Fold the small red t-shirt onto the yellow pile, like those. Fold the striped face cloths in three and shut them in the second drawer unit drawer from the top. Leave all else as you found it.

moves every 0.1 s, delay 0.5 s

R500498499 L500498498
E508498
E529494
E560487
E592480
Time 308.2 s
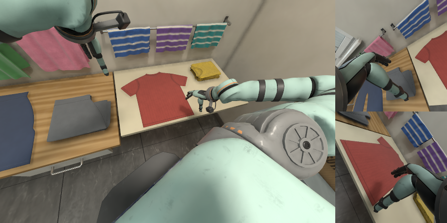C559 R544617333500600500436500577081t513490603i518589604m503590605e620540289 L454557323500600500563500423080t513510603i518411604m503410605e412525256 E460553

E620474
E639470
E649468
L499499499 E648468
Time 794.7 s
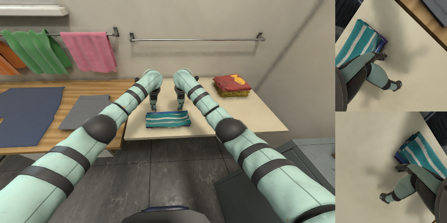C549 R521615378495560579504580440081t512513605i520610592m503615597e553579294 L481615376494560580496420560080t513485604i520390593m503385597e452571291 E497534

R500499497 L500499498
L500499498
R501499498
L499499497
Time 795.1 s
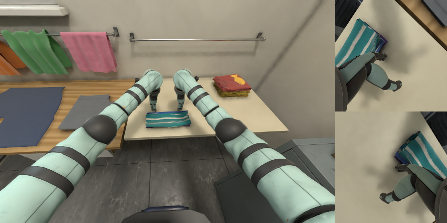C549 R521615379495560579504580440081t512513605i520610592m503615597e553579294 L481615376494560580496420560080t513485604i520390593m503385597e452572291 E497534

R500500498 L499500497
hold
Lm501499499
Rm500502499 Lm501498498
Rm500503499 Lm502497497
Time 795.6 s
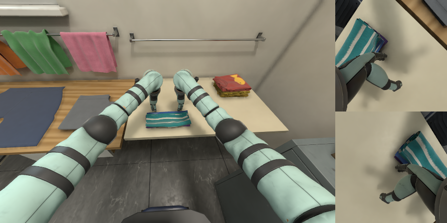C549 R521616378495560579504580440081t512513605i520610592m503615597e553579294 L481616376495560580496420560080t513485604i520390593m503386597e452572291 E497534

Rm501504498 Lm502496497
R500499499 Lm502495497
Rm500505496 Lm502495498
Rm500504496 Lm502496499
L499499498m501496498
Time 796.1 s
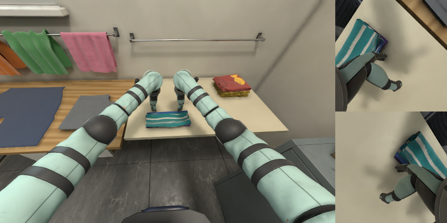C549 R521616379495561579504579439081t512513605i520610592m504614598e553579294 L481616376495560579496420560080t513485604i520390593m503386597e452572291 E497534

R500499498 Lm501495497
Rm500503497 Lm500495495
Lm500495494
R500499497499500500500m500503499 L499500496499500500500
R500499495498500500500m499500501 L500499494498500500500m500494494
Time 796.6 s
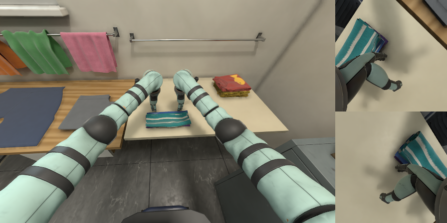C549 R521616379495561579504580439081t513513605i520610592m504615597e553579294 L481616376495561579496420560080t513485604i520390593m504386598e452572291 E497534

R500499494497500499500m499498503 L500499493497500500500m500495496
R500500493496500499500m499500501 L500500492496500500500m499498500
R500500492495500499500m500502500 L500500492496500500500m499505505
R500500492495500500500m500504497 L500500492496500500500m499506506
R500500492496500500500m501504496 L499500492496500500500m499506506
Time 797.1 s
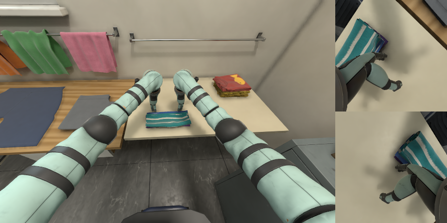C549 R521616378495562579504579439081t513513605i520610592m504615597e553579294 L481616375495562578496421562080t513485604i520390593m504384595e453572291 E497534

R500500492497500500500 L499499491496500500500m500504504
R501499492497500499500m501503497 L500499491496500500500m501499500
R501499492497500499500m501504496 L500499492497500500500m501496497
R500500492497500500500m500502499 L500499492497500500500m500496496
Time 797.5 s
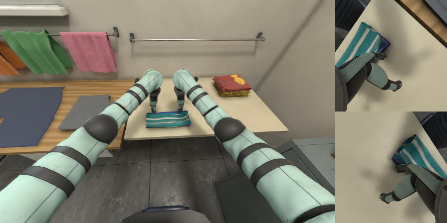C549 R521617376495567574505574433081t512513605i520610592m503612600e552578294 L481617373495566575496425566080t513485604i520390593m503386597e454571291 E497534

R500500492497500500500m500499501 L499500491497500499500m500497497
R501499492497500500500m499498502 L499500491497500499500
R501499492m499498502 L500499492498500500500
R501499493498500500500m499500501 L500499493499500500500m500498498
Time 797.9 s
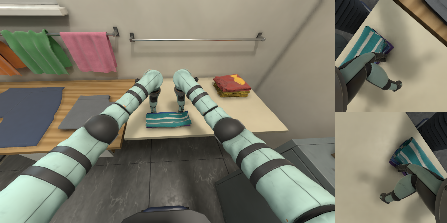C549 R521617373496571571505571430081t513513605i520610592m504615596e551578294 L482617370495571570496429571080t513485604i520390593m503389601e454571291 E497534

R500499495m500501500 L500499494499500500500
Rm500503498
Rm500504496
hold
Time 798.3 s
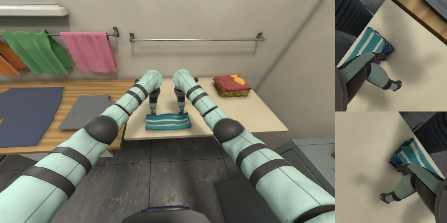C549 R521618370495573568505568427081t513513605i520610592m504615597e551579294 L481618368495574568495432573080t513485604i520390593m503387599e453572291 E497534

Rm500504496
Rm500503497
Rm500502499 Lm500499500
R501497497m500499502
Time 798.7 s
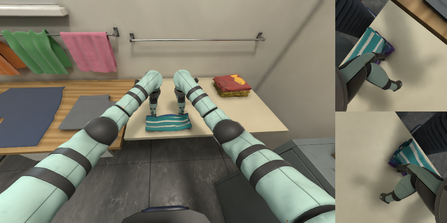C549 R521618369495575566505566425081t512513605i520610592m504613599e552580294 L482618366495575566495433574080t513485604i520390593m503387598e453573290 E497534

R501497496 L499498497
Rm500498502 Lm500498499
Lm500499499
hold
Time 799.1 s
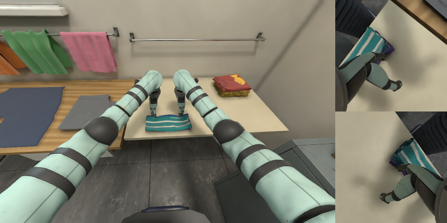C549 R521618369495575566505566425081t513513605i520610592m504617595e552580293 L482618366495575566495433574080t513485604i520390593m503386597e453573290 E497534

hold
R500499497 L500498496
R500499496499500500500 L500498495499500500500
R500499494498500500500 L500499493498500500500
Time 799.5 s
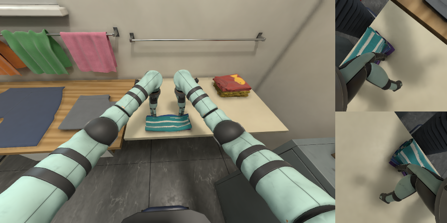C549 R522618369495575566505566425081t512513605i520610592m504615597e552580293 L482618366495575566495433574080t513485604i520390593m503386598e453573290 E497534

R500499493498500499500 L500499492498500500500
R500499492498500499500 L500498491498500500500
R501499491498500500500 L500498491498500499500
R501499491 L500498490498500499500
R501498492499500500500m500501499 L500498490
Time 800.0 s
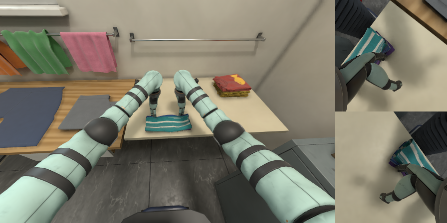C549 R522619368495576565505565424081t512513605i520610592m504614598e552581293 L482619365495576565495435575080t513485604i520390593m503386598e453574290 E497534

R501498491 L500498491
R500498491 L500499491
R500498491 L500498490
R501498491 L500498491
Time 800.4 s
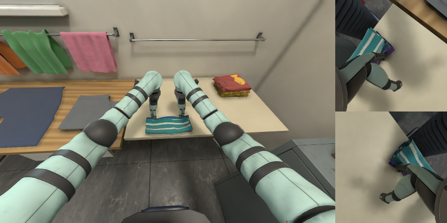C549 R522619365496577563505563423081t512513605i520610592m504614598e552583292 L482619362496578563495437577080t513485604i520390593m503386597e451576289 E497534

R501498491 L500499491
R501498491 L500498491e496502499
R500498491e507501500 L500498491e494500500
R500498492e509499501 L500498491e494500501
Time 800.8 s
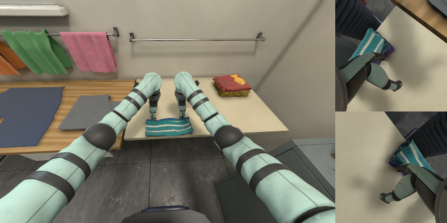C549 R522619362496578563505563422081t512513605i520610592m504615597e554586291 L482619359496578563495437577080t513485604i520390593m503386597e449580288 E497534

R501499491 L500498491e496501500
R501498491 L501498492e498502499
R500498492 L500498493
R501498494 L500499494
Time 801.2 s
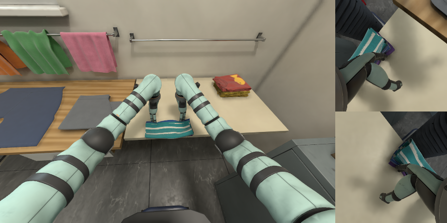C549 R522619359496578563505563423081t513513605i520610592m504615597e556588290 L482619356496578563495437577080t513485604i520390593m503386597e447582287 E497534

L500499496
R500498498
R500498498
hold
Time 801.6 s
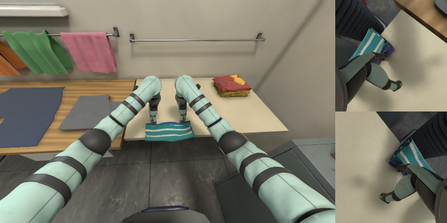C549 R522619356496578563506563423081t513513605i520610592m504615597e558590289 L483619353496578563495437577080t513485604i520390593m503386597e444584287 E497534

hold
R500498497 L499497497
R500498496 L499497495
R501498495 L499498495
R501498494 L500498495
R501498494 L500498495
R500497495 L500498495
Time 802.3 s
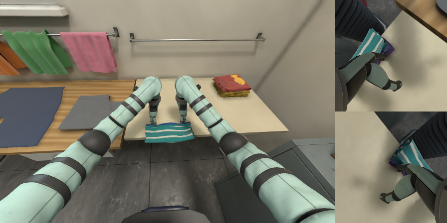C549 R522619355496578563505563422081t513513605i520610592m504615597e559590288 L483619352496578563494437578080t513485604i520390593m503386597e444585286 E497534

R500498496 L499498496500500501500
R500498497
hold
hold
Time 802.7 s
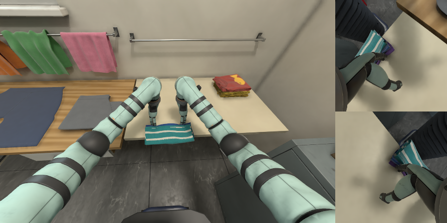C549 R523619353496578563505563422081t513513605i520610592m504615597e560592288 L483619351496578563495437578080t513485604i520390593m503386597e443586286 E497534

hold
hold
R500494501502500501500 L501495501502500499500
R500489503505500501500 L502490503504500499500
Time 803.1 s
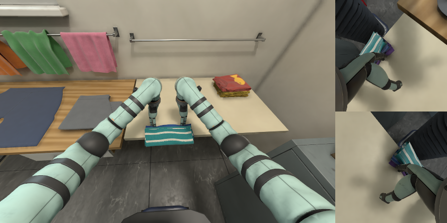C549 R523619352496578563505563422081t513513605i520610592m504615597e560592288 L482619350495578563495437578080t513485604i520390593m503386597e443586286 E497534

R500482501506500500500e506494504 L501483500505500500500
R500477497505500500500e513489507 L500478496506500500500
R500476493505500501500e517488506 L499477493506500501500
R501479489506500501500e520490504 L500479489506500501500
R502485483505500500500e522492502 L501485483505500500500e486498500
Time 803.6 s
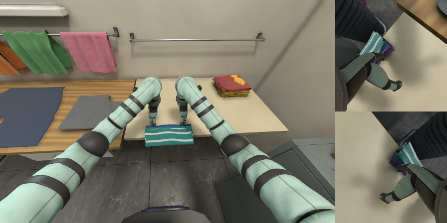C549 R523617354495576565505566425081t513513605i520610592m504615597e561592288 L483617351496576565495435576080t513485604i520390593m503385597e443585286 E497534

R502492477502500500500e522494500 L501492477e482497500
R502497475501500500500e519498497 L501497475501500500500e484498499
R502501476501500500500 L501501476501500500500e485499498
R501509481 L501509481e489501498
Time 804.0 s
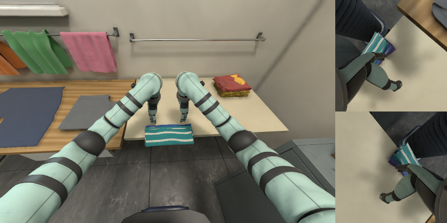C549 R523608351495569572505572431081t513513605i520610592m504615597e569587290 L483608349495570572495428569080t513485604i520390593m503385597e439585286 E497534

R500516487 L501516488
R500516494 L500516494
R500512498 L500512497
R500507498 L500507498
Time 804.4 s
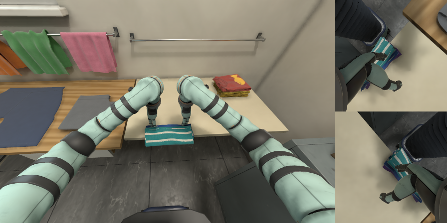C549 R523607342495566575505575434081t513513605i520610592m504615597e578586289 L484607339496567574495426567080t513485604i520390593m503385597e431584286 E497534

R500503498 L500503498
R500501499 L500501499
R500501499 L500501499
R500500499
